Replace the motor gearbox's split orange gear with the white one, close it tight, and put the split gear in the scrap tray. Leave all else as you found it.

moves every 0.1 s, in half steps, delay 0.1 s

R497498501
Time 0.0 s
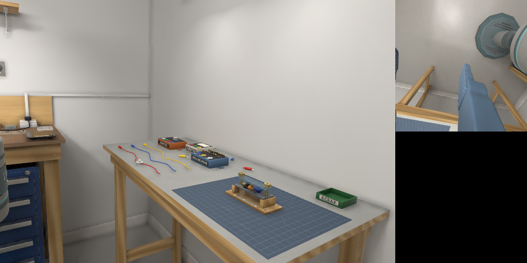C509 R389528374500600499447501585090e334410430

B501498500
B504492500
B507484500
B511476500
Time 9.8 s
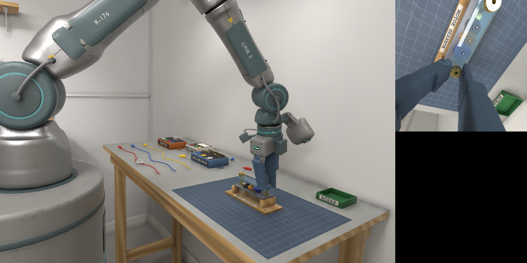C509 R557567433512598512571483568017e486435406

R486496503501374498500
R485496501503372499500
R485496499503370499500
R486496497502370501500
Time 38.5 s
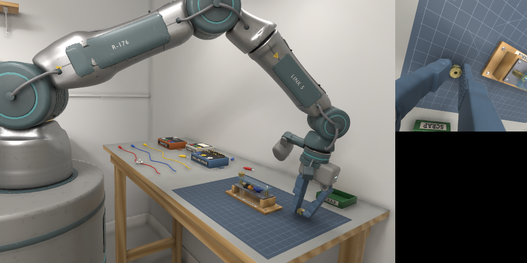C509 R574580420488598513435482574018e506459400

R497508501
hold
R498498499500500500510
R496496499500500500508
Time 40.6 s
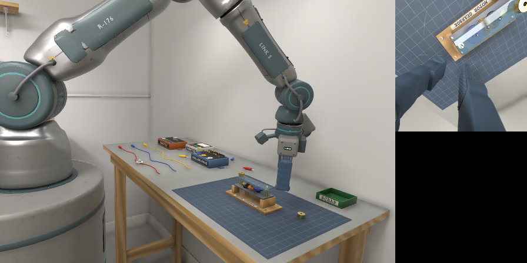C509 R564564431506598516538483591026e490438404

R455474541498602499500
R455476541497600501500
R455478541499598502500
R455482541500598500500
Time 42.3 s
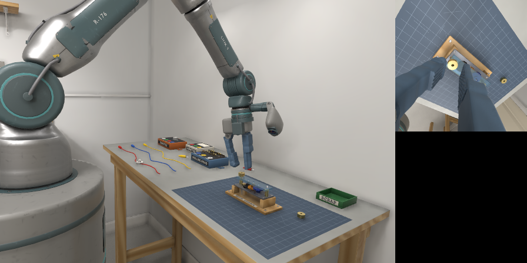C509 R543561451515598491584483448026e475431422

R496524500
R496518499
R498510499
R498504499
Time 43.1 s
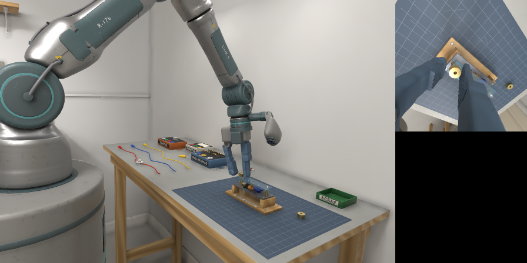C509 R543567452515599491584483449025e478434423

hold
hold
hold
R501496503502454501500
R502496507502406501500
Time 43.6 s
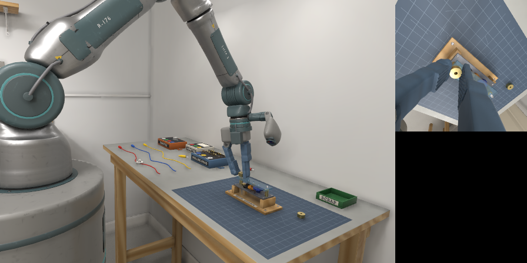C509 R543567452515599491584483449018e478434424

R501496509503386499500
R499496508501392498500
R497496507501396498500
R495496507501396498500
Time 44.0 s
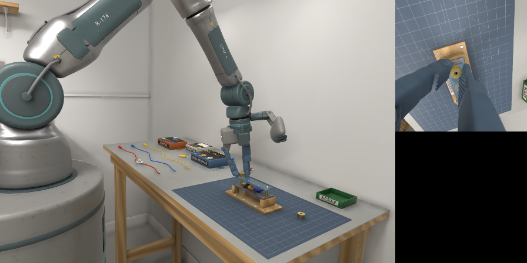C509 R543567454517599503598483513017e477432421

R495496509503396499500
R493496506502396501500
R492496505502394501500
R490496505501388498500
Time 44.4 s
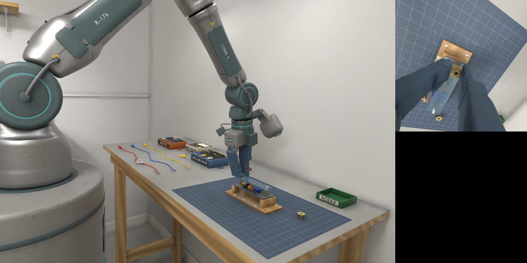C509 R542567455512599512571483568017e479432418

R489496502503380499500
R487496501503374499500
R487496500503372499500
R489496496503372499500
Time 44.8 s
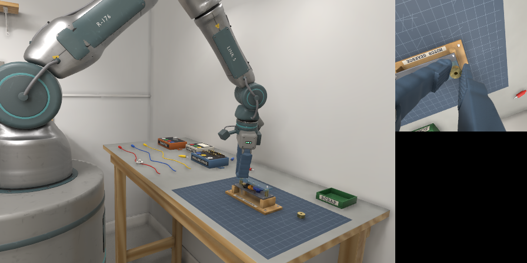C509 R540567456498599517490483598017e482435417

R489496494502372501500
R490496492502372501500
R493496491502372501500
R495496490502372501500
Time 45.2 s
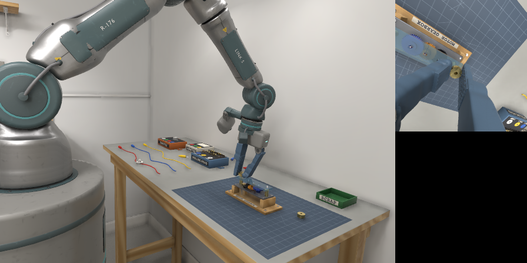C509 R538567454486599509418483554017e485438418

R498496489502372501500
R500496489502372501500
R502498490503372499500
R504498491503372499500
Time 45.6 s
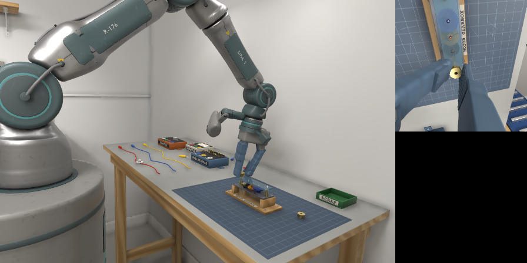C509 R538567452483598495406482470017e485441422

R507498492501372498500
R508498495500370500500
R510498495500370500500
R507498498500398500510
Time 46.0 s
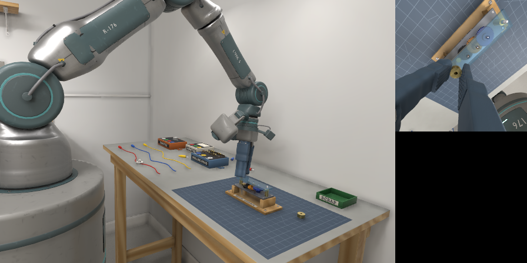C509 R539567451492599485454483413017e483440425

R503498499500446500508
hold
hold
R494496498501528498500
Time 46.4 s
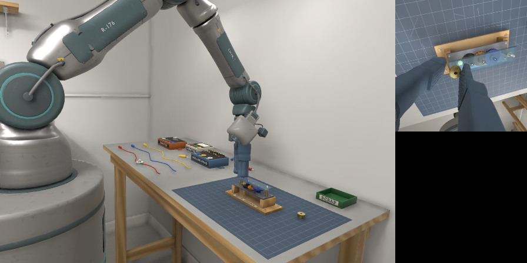C509 R541567450501598482510482402026e481438426

R491496496501576498500
R485496499500614500500
R484498503499626502500
R486496508499628502500
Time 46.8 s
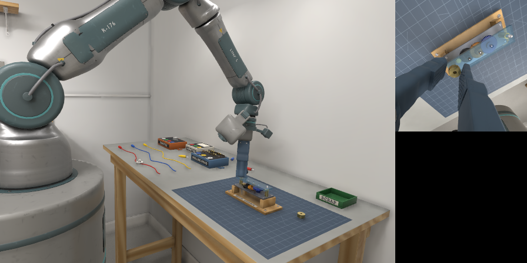C509 R539567450495599484467483407026e482439425

R488496508500628500500
R491496512500628500500
R493498512500628500500
R497498514499628502500
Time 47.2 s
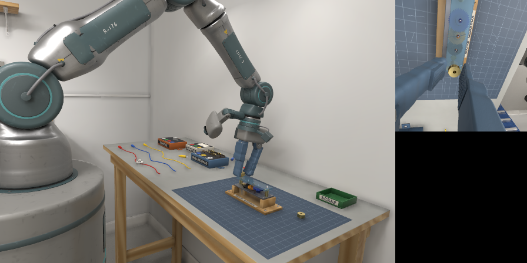C509 R537567452484599494407483467026e485440422

R500498513500626500500
R503496514500626500500
R507496511500628500500
R509498510500628500500
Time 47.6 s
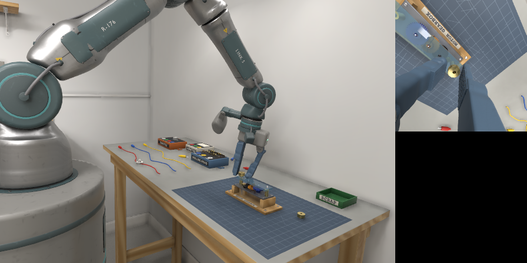C509 R537567455484599507411483542026e485438419

R512498507498628499500
R511498504498628499500
R513498500498628499500
R511498498499622497500
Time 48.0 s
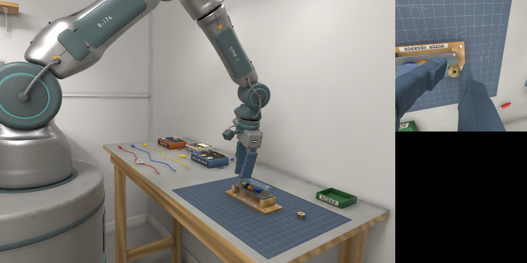C509 R540567456497599517488483598026e482435417

R510496495499614497500
R507498492499608497500
R508498490500606500500
R506498489500604500500
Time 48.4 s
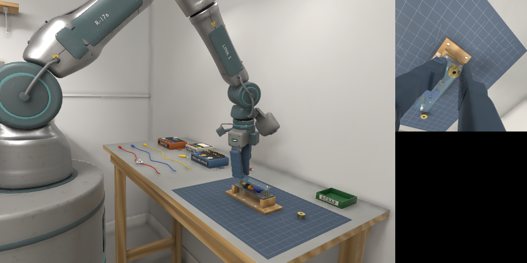C509 R542567456510599514555483581026e479432418

R504496489498602499500
R502496488498602499500
R500496489498604499500
R496500488498610499500
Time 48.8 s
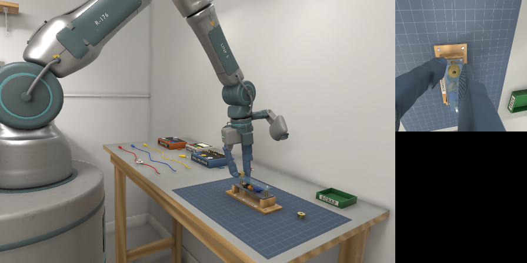C509 R544567454517599503597483516026e477432420

R492500488498610499475
R493500491498576499500
R495498496498534499500
hold
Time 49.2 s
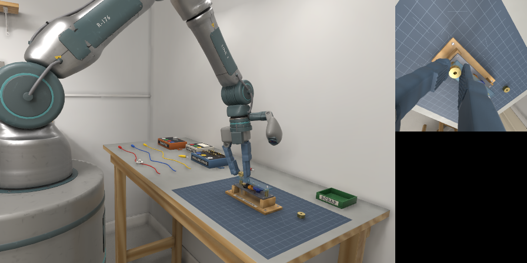C509 R543567452515598492585483451019e478434423

hold
hold
R499498502501452503500
R500498506501406503500
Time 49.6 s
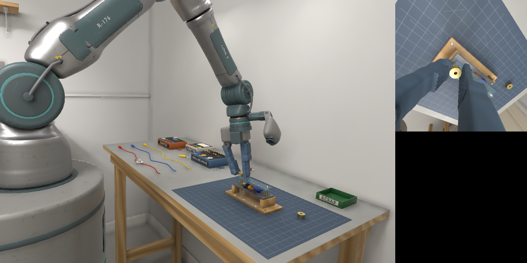C509 R543567452515598491584482448018e478434424

R499498508502386501500
R497498507501392498500
R497498507501396498500
R495498507502398501500
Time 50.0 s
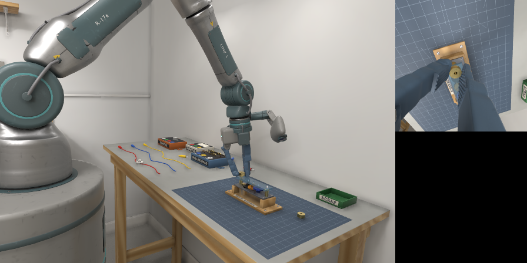C509 R543567454517599502598483513018e477432421

R493498506502396501500
R492498505503394499500
R492498505501394498500
R490498505501388498500
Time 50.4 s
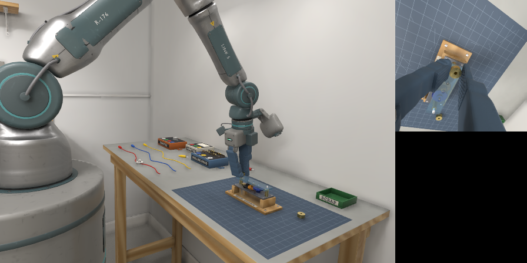C509 R542567455511599513565483574018e479432418

R489498502503380499500
R487498500502374501500
R488498498502372501500
R489498496503372499500
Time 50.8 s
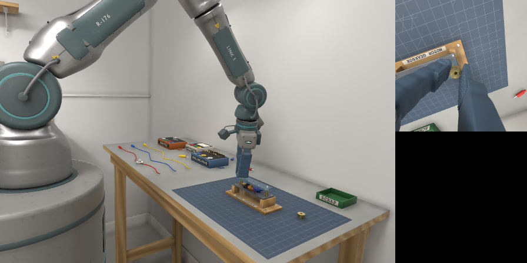C509 R540567456498599517491483598018e482435417

R489498494503372499500
R490498492502370501500
R493498491502370501500
R495498490502370501500
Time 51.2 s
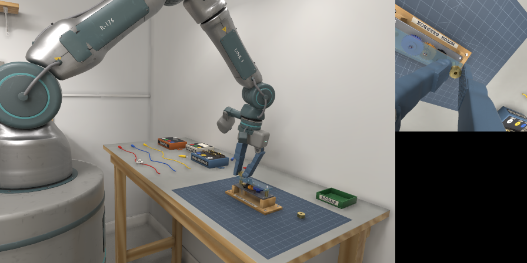C509 R538567454486599509418483554018e485438418

R498498489502372501500
R500498489502372501500
R504498491502370501500
R505498491500370500500
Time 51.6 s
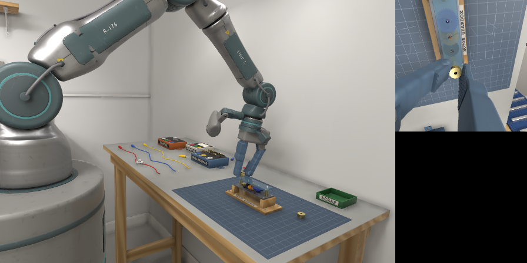C509 R538567452483598495406483470018e485440422

R507498492501372498500
R508498495503372499500
R510498497502370501500
R507498498500398500510
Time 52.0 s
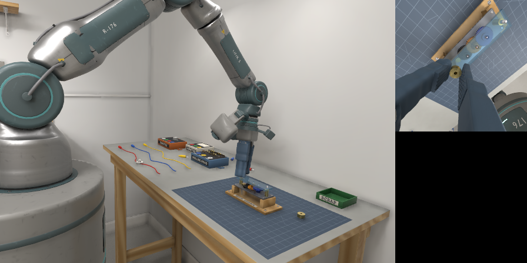C509 R539567450494599484464483408018e483439425

R503498499500446500507
hold
hold
R494498500500528500500
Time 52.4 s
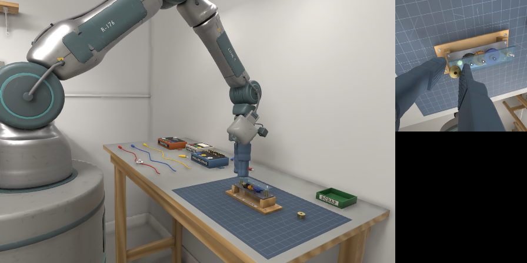C509 R541567450501598483510483402025e481438425

R490496498500574500500
R485496499500612500500
R486496503498626499500
R487498506498628499500
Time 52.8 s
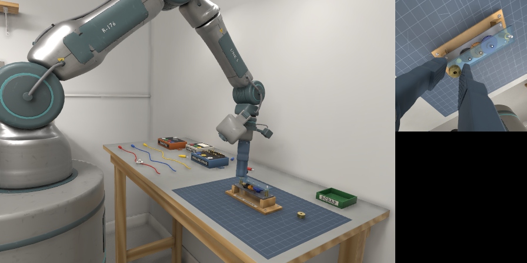C509 R539567450494599484468483407025e482439425

R488498510500628500500
R489498511500628500500
R493496512500628500500
R497496514500628500500
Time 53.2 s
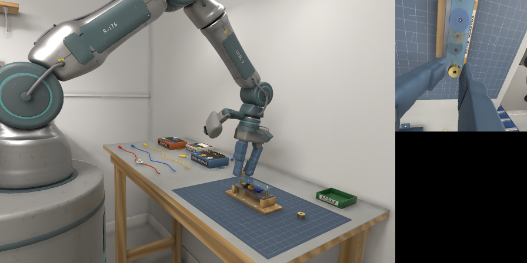C509 R537567452484599494407483467025e485440422

R501496513500628500500
R504498512500628500500
R507498511500628500500
R509498510500626500500
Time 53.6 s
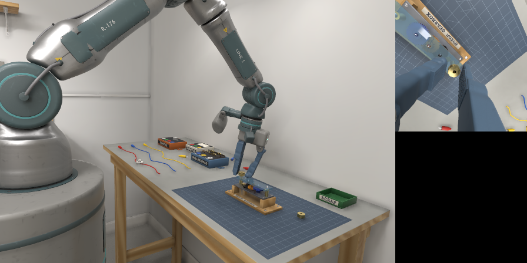C509 R537567455485599508416483552025e485438419

R510496508500626500500
R511498504501628498500
R513498500499628497500
R511498498498622499500
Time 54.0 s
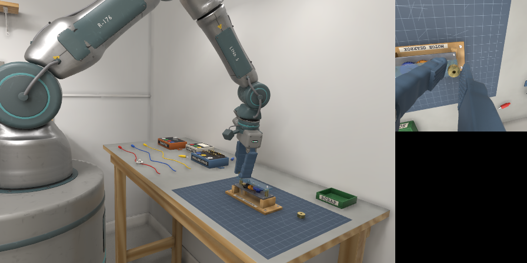C509 R540567456497598517488482598025e482435417

R512496496498616499500
R509498493498610499500
R508498490499606497500
R504498489498602499500
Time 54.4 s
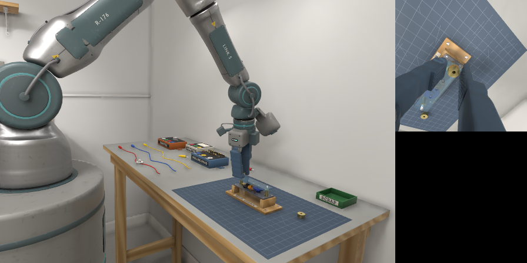C509 R543567456511599513563483576025e479433418

R502496488498602499500
R502496488498602499500
R500498489498604499500
R496500488498610499500
